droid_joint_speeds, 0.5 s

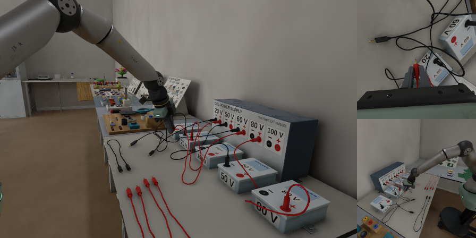R joints -26 46 -10 81 5 29 72, 705 225 107, 41 8 -91, 74 55 38, 13. Torso joints 501. Base. Camera 236 -508 375, 55 80 -25, 83 -56 3

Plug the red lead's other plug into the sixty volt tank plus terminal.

[-0.32, 0.29, -0.27, -0.44, -0.36, 0.09, -0.05, 1.00, 0.000, 0.000, 0.000, 0.000]
